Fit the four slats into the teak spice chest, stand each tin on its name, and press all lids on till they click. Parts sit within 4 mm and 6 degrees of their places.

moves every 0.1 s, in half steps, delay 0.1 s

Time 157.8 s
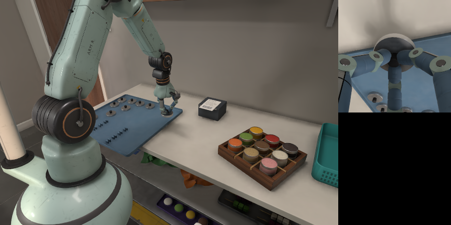C530 R488621466503599512402505483010t500486645i510506644m489507645e453492414

R595500451498508498500t500512494i487492492m514491491
R593500451498508498500t500514493i485491490m516490490
R595500451500510500500t500515492i484490489m517489488
R595500451500510500500m517489489
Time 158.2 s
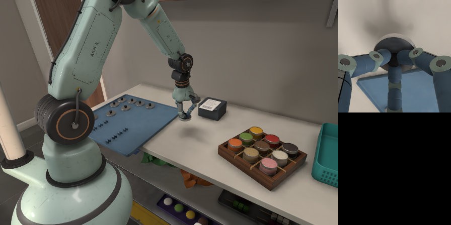C530 R509621455505599511401506490010t500486645i510506644m489507645e462494410

R593500451498510498500t500510495i490494494m511493493
R593500451498510498500t500511494i488493493m513491492
R595500451500508498500t500511495m512492493
R595500451500508498500t500510495i490494494m511493493
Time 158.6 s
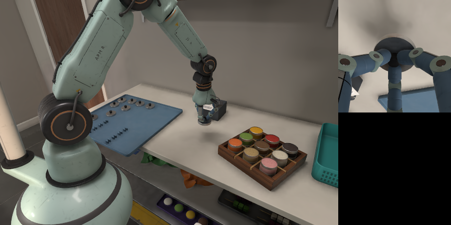C530 R530621444505599510400505498010t500486645i510506644m489507645e472498406

R593500451500510498500
R593500451500510498500
R593500453498510500500
R593500453498510500500
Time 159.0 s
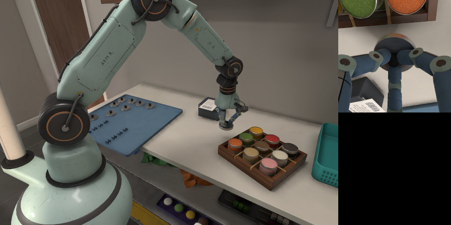C530 R550621433506599510400506504010t500486645i510506644m489507645e483505401

R593500451500508498500t500511495i489493494m512492493
R595500451500508498500t500510495i490494494m511492494
R593502451500510498500
R593502451500510498500t500511494i488493493m512492492
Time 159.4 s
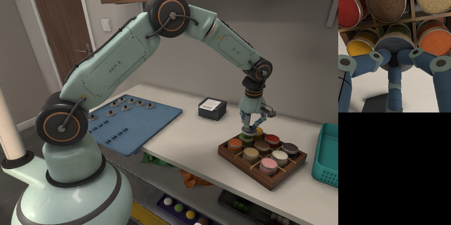C530 R571621423507599509401506511010t500486645i510506645m489507645e495515396

R593502453500508498500t500513494i486492492m515491491
R593504455500506498500t500514492i485491490m516489489
R587508456500504498500t500515492i484490489m517489489
R568510465
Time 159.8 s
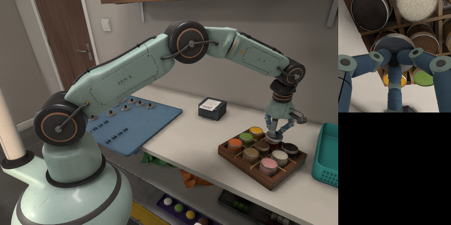C530 R592622412507599509402506517010t500486645i510506644m489507645e506531391

R547512476
R525508488t500512494i487492492m514491491
R508502499t500510495i490494494m511492493
hold
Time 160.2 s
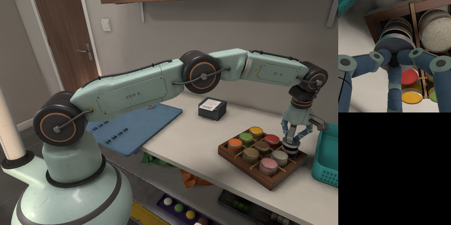C530 R602625406508599509402506518010t500486645i510506644m489507645e513549387

hold
R500512500498500498500
R500524500496500498500
R500524500
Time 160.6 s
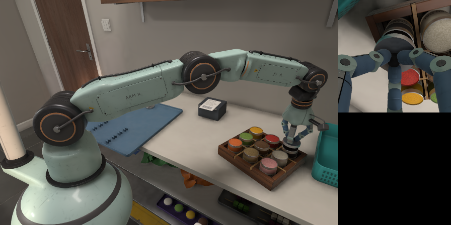C530 R602625406509599509402507518010t500486645i510507644m489507645e513548387

R500516500
R500514500
R500516500
R500518500
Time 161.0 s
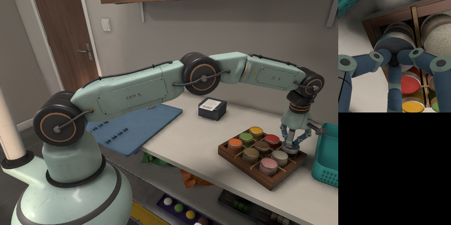C530 R602630406509599508402508518010t500486645i510507644m489507645e513550387

R500520500
R500526500t500512494i488492493m513491492
R502530500t500513493i487492493m516490491
R502530500t500514492i484490490m518490489
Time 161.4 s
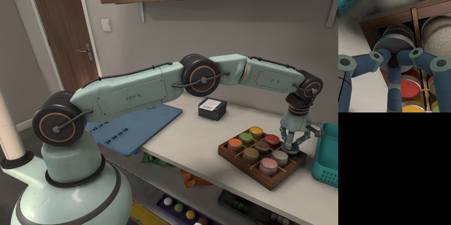C530 R602631406510599508402508518010t500486645i510506643m489506644e513551387

hold
R500516500
R500502500t500514493
R502490500
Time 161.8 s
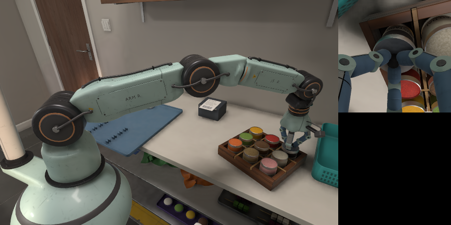C530 R602631406510599508402508517009t500486645i509506643m489506644e513551387

R500482500
R500484500t500509495i490494494m511493493
R500492500t500509496
Ri489494494
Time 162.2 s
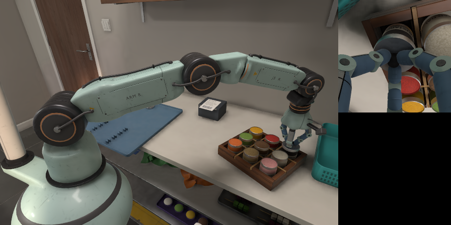C530 R603629406509599508402508518010t500486645i510506644m489507645e513549387

hold
hold
R498506500
R498512500500500498500t500508496i492495495m509495495
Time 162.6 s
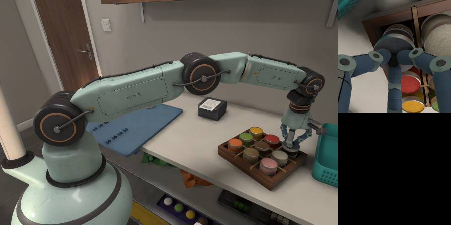C530 R603629406509599508402508518010t500485646i510506644m489506645e513549387

R500512502t500503499i497498499m503498499
Rt500499500i501501500m499500500
R500500500t500497500i503502500m497501500
R498496498t500495500i504502500m496502500
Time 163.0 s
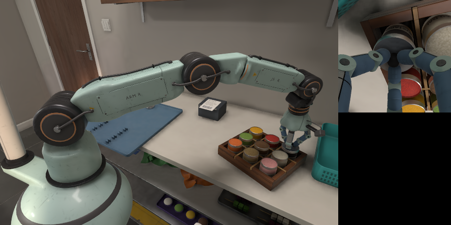C530 R603631407510599508402508518012t500485646i511507645m488507645e513549388

R498492498t500493500i508504501m493504500
R500486500m494504501
R500478500
R500470500i503502501
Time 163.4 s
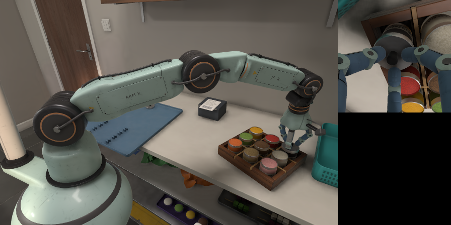C530 R602629406510599508402508518026t500478646i517510645m482510645e512548388

R500480500m499501501
hold
R500500500
hold
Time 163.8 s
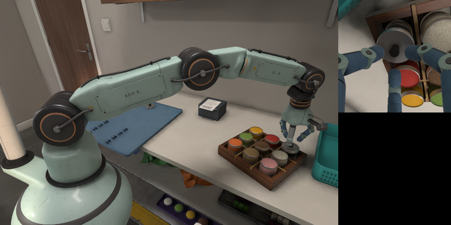C530 R602625406510599508402509518031t500477646i520512646m480512647e512546387

R496498504
R478490520
R458480538
R436482556
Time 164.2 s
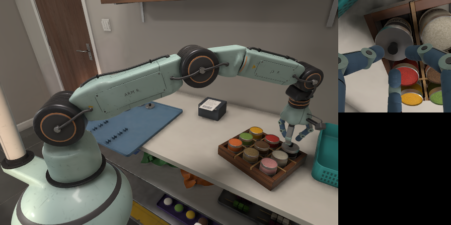C530 R601624408510599508402508518031t500477646i520512646m479512647e511542389

R425488567498502502500
R421492569
R421496569
R421496571500500504500
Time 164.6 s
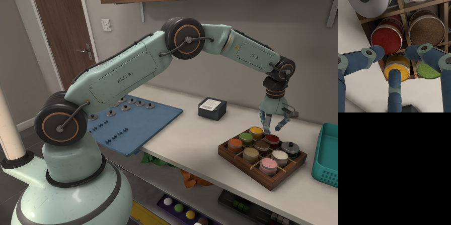C530 R585621422510599507402509518031t500477646i520512646m479512647e501525396

R421496571
R421498571498502504500
R421500571
R423500569
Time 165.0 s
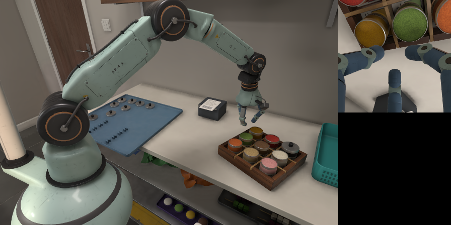C530 R567620437508600505402507519031t500477646i520512646m479512647e492516404

R423500571500500504500
R421500571
R421500571
R421500571500502502500
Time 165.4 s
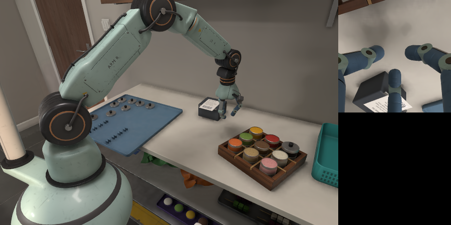C530 R550621452507600505402506519031t500477646i520512646m479512647e483511412

R423500569500502504500
R423500569
R421500571500500502500
R421500571498502502500
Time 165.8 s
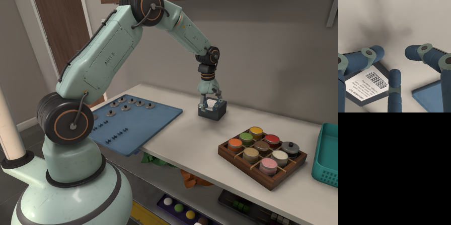C530 R533620468506600504402505520031t500477646i520512646m479512647e475508419

R421500569498502504500
R423500569
R421502571
R421500571500500504500
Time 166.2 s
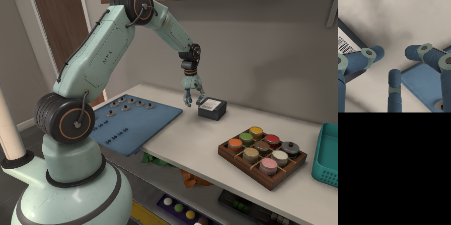C530 R515620483505600502402504521031t500477646i520512646m479512647e467508426

R423500571500502504500
R423500571
R421502569500500502500
R421502569500500502500
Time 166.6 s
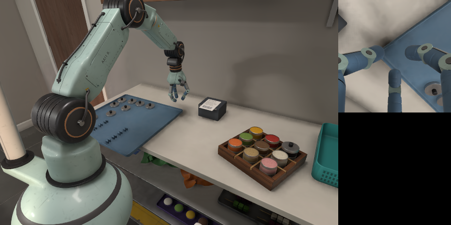C530 R498621499503600502403503522031t500477646i520512646m479512647e459511434

R423504571500502504500
R423508571
R421512571
R421516569500500502500
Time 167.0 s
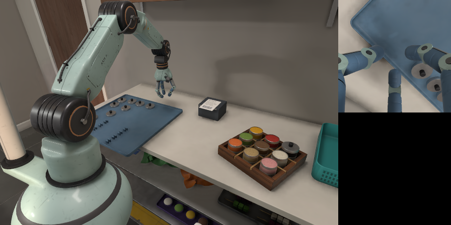C530 R480622514501600501403501523031t500477646i520512646m479512647e452517442

R423522567
R429532563500502502500
R436542558
R456548540
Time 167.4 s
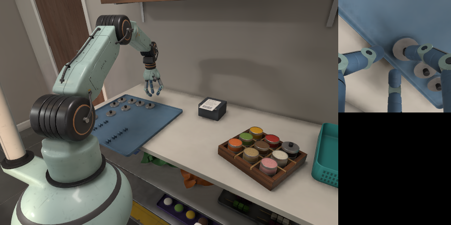C530 R464626529501600500403501524031t500477646i520512646m479512647e444529451

R476546520
R491528507
hold
hold
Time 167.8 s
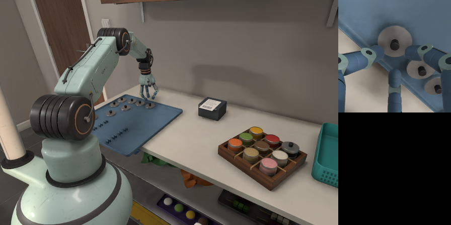C530 R457635534500600500403500524031t500477646i520512646m479512647e441538456

hold
R500526500t500501500i498499500m503498499
R500550498500498502500t500506498i492495497m509495496
R500552498t500509500i492495500m509495500
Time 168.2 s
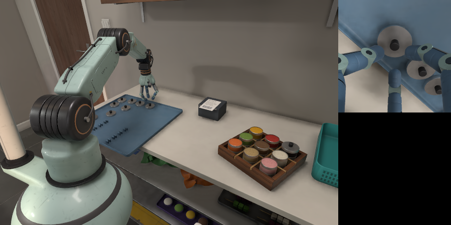C530 R457637534500600500403500524031t500477646i520512646m480512647e441539456

R500536500t500510501i492495501m508495501
R500520500t500499500i499500500m500500501
Rt500506497i491495495m509495495
Rt500511493i484491490m516491489
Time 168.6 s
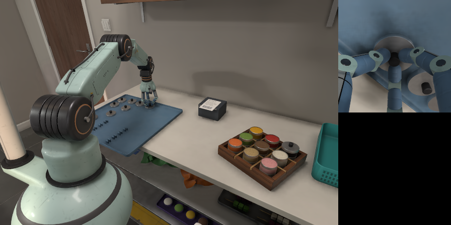C530 R457646534499600500403499523014t500485647i512507647m487508647e442544458

Rt500507497i491495495m509495494
R500496500t500508496i489494494m511494493
R500476498
R505452494
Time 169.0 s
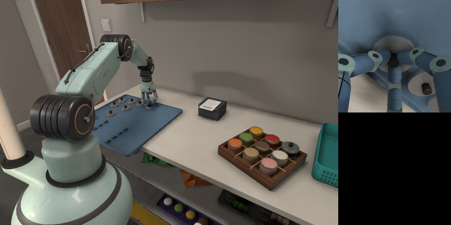C530 R457646534499600500403499523010t500485645i511506645m489506645e442544458

R520430480m511494494
R536424463
R554432445
R565450432t500510495i488493492m513493492
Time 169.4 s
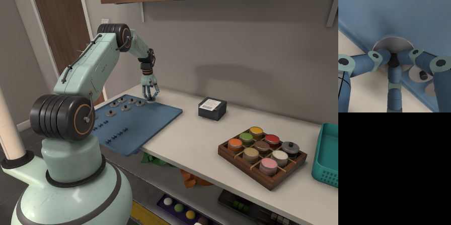C530 R461632530499600500403499523010t500485645i510506645m489506645e444532453

R572466427500502500500t500508496i490494494m511494494
R574476425t500510495i488493492m513493492
R574482423t500508496i490494494m511494494
R574488421t500510495i488493492m513493492
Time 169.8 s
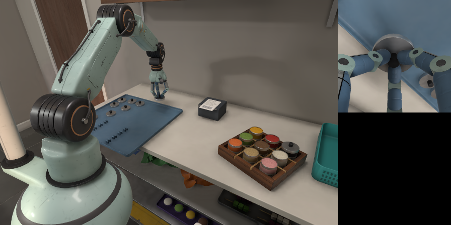C530 R476624514499600501403499524010t500486645i510506644m489506645e451517443

R574492421t500508496i490494494m511494494
R576496421
R576498421
R578500421498502498500
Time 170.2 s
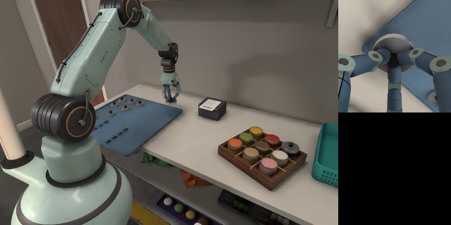C530 R493622497499600501403499524010t500486645i510506644m489506645e458510433

R576500423
R574500421
R574500421
R576500421
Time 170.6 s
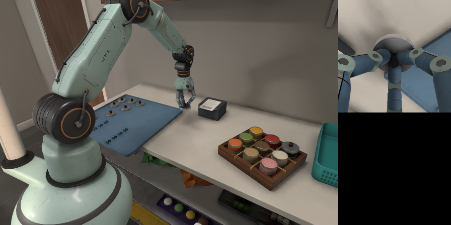C530 R509622479500600501403499525010t500486645i510506644m489506645e465507425

R576500421
R576500421
R576500423
R576500421498502500500
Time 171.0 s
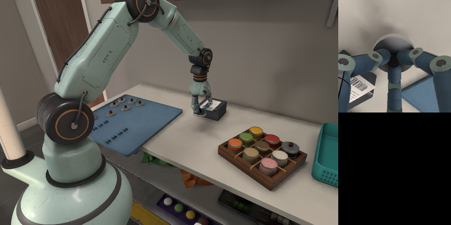C530 R526622462499600501403499525010t500486645i510506644m489506645e473506417

R576500421
R574500421
R576500421
R576500423
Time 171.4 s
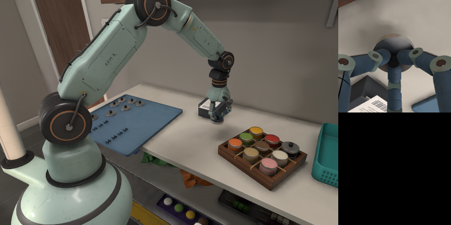C530 R543622445499600500403499525010t500486645i510506644m489506645e482508410

R576500423
R574500421
R574500421498502498500
R574500421
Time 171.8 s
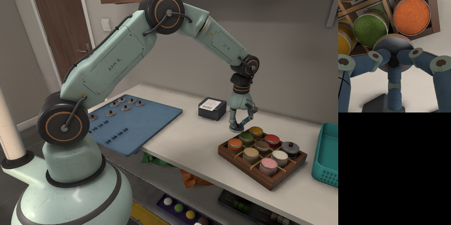C530 R560622427499600500403499525010t500486645i510506644m489506645e491513402

R576502421
R576504423
R574506425m511495494
R567506428t500510495i489492493m513494493
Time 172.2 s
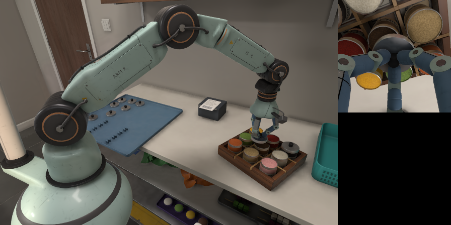C530 R576622410499600500404499526010t500486645i510506644m489506645e500521393

R552510443i490493494m512494494
R536514461t500509496m511495495
R520510482m510495494
hold
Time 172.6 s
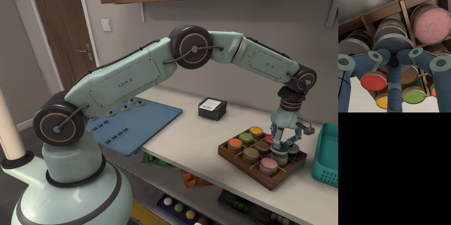C530 R588624397499600500403499526010t500486645i511506644m489506645e507532386

hold
hold
hold
R498512500500500498500
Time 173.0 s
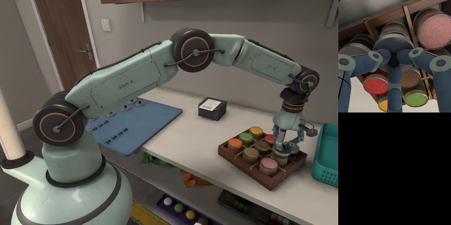C530 R589625397500600500403500526010t500486645i511506644m489507645e508533386

R498522502
R498520502498500498500
R500514500
R500512500
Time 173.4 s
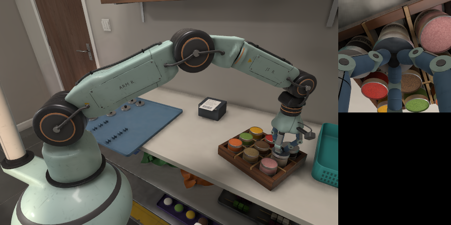C530 R589628397501600499403501526010t500486645i511506644m489507645e508533386

R500516500
R500518500
R500520500
R500526500t500510495i488492493m512493494
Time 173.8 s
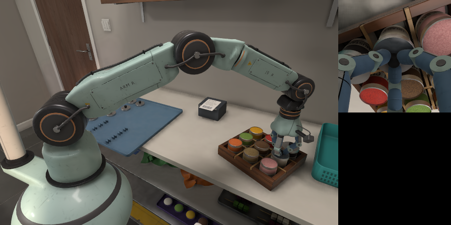C530 R589631397502600499404502526010t500486645i511506644m489507644e508534387

R500532500t500512494i486491491m514492492
R500532500i484490490m517490490
R498530500t500512494
R498516500i484490490
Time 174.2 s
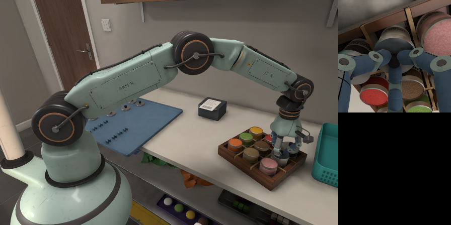C530 R589631397503600499404503526010t500487644i510506644m489507644e509535387

R498502500
R500492500
R500482500
R500482500t500508496i490494494m511494494
